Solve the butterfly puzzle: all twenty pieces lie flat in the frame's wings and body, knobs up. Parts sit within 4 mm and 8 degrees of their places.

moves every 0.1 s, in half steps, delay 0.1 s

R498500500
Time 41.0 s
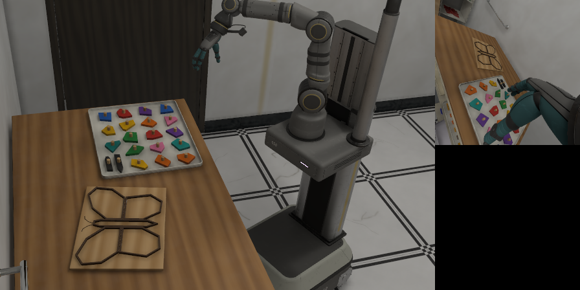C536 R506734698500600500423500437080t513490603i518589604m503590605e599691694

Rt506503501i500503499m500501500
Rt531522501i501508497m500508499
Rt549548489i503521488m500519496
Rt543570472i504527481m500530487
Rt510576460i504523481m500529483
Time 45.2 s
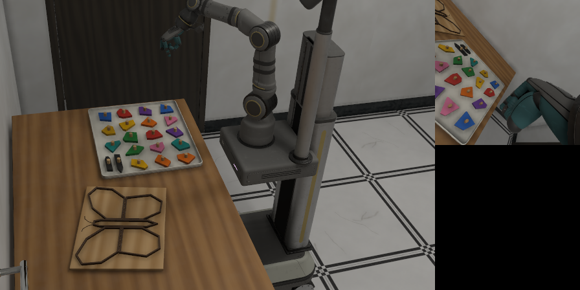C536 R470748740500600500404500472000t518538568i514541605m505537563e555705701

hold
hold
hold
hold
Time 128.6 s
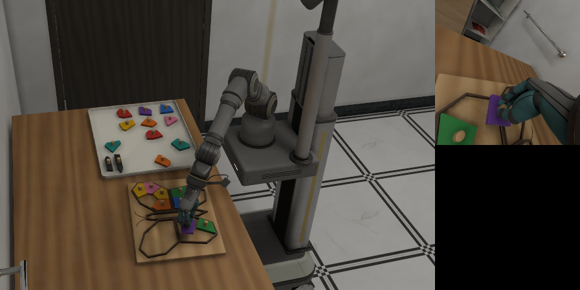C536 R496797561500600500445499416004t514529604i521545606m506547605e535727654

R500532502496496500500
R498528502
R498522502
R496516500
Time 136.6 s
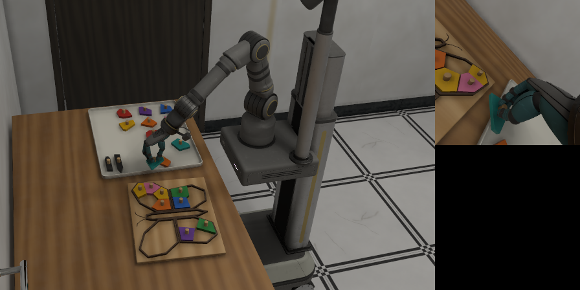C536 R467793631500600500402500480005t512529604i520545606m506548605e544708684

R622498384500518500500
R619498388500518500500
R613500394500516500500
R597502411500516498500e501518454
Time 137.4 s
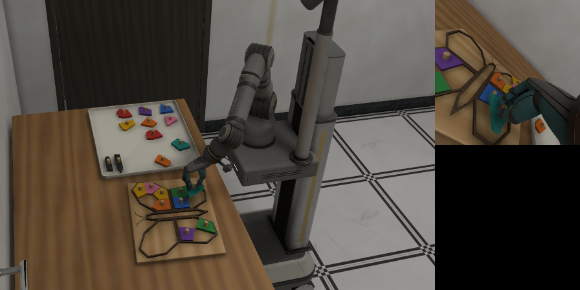C536 R501794600500600500400500497005t512529604i520545606m506548605e548712670

hold
hold
hold
hold
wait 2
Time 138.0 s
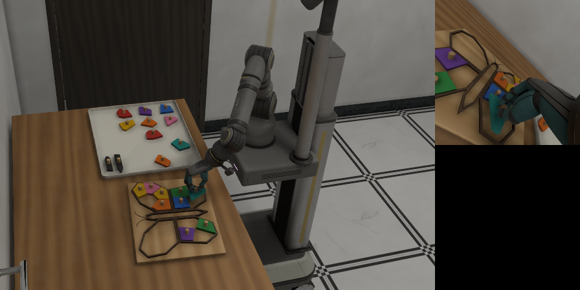C536 R501795599500600499400500497005t512529604i520545606m506548605e548712670

R498498502
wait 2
R498510500500496502500
R498524500500494506500
R498534500500494506500
R498532500500496504500
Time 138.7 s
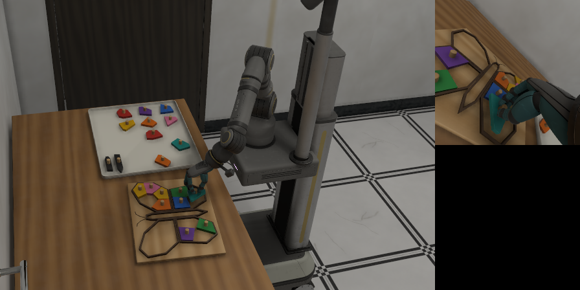C536 R501798599498600500400498495005t512529604i520545606m506548605e548712669

R498526502
R500522500
R500516498
R500510496500502500500
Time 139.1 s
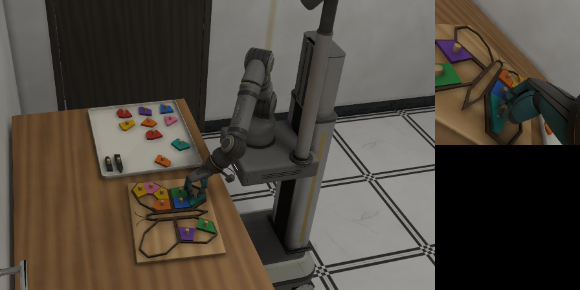C536 R501802599497600500400497494005t512529604i520545606m506548605e548714667

hold
hold
hold
hold
Rt500504499i500499500m500499500
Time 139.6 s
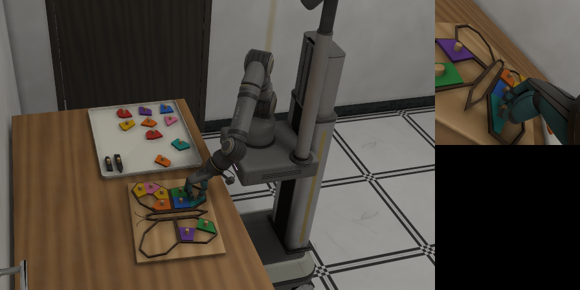C536 R501803598497600500400497495005t512529604i520545606m506548605e548714666

Rt500499500i500499500m500499500
R498496502i500501500m500501500
Rt500498500i500502500m500502500
Rt500498500i500503500m500503500
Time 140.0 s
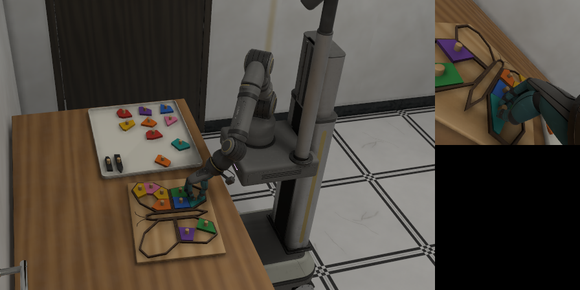C536 R501803598497600500400497495008t512527605i520546606m506549605e548714666

R500496502t500497500i500503500m500503500
R500488502t500492500i500511500m500508500
R498474502t500494500
R494456504
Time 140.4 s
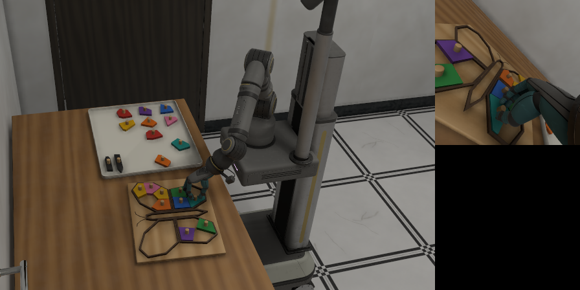C536 R501801598497600500400497495022t512521605i520555606m506556605e548714667

R486444510
R466450524500496500500t501500500i500501499
R443466541500494498500
R413484561500492498500
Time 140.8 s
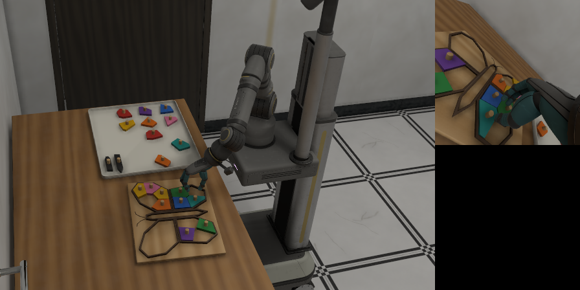C536 R498794600497600500400497494025t512520605i520558605m506558605e548712670

R389494579500490498500
R371498592500488498500
R361500600500486498500
R357498602500486498500
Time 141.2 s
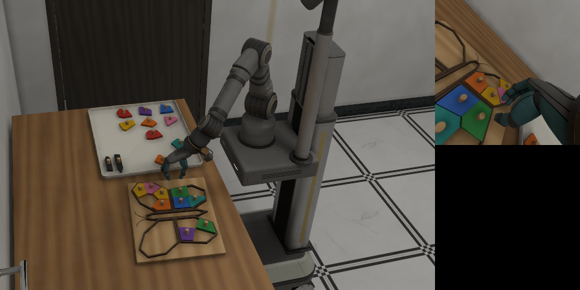C536 R478793615498600500401498487025t513520605i520558605m506558605e545710677

R357498602500486500500
R357498602500486500500
R359500600500486500500
R363500598500486498500
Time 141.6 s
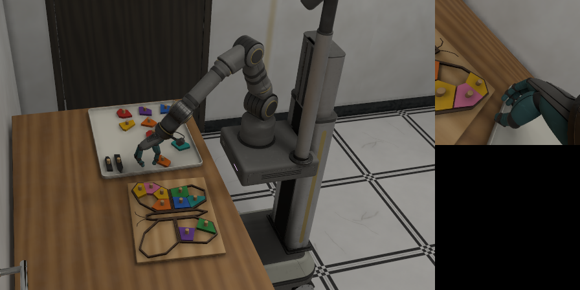C536 R454793631500600500402500479025t513520605i520558605m506558605e536711681

R373500592500486500500
R393504577500488500500
R419510561
R449524539
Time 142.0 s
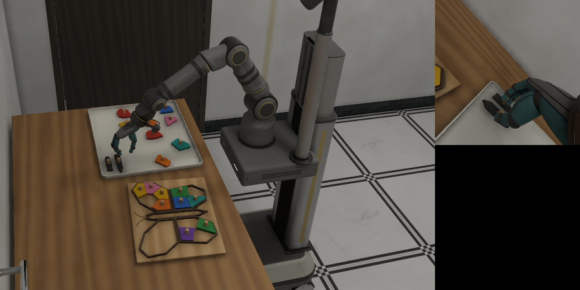C536 R437793644500600500404500473025t513520605i520558605m506558605e527714684

R472538520498498500500
R488540508
R496534502500498500500
hold
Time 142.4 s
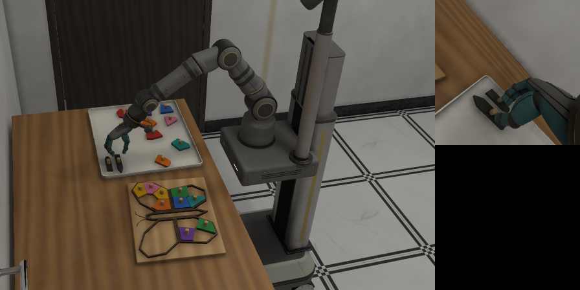C536 R432799647500600499404500472025t513520605i520558605m506558605e521718686

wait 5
R500500500
hold
hold
R500516500t500506500i500496500m500495500
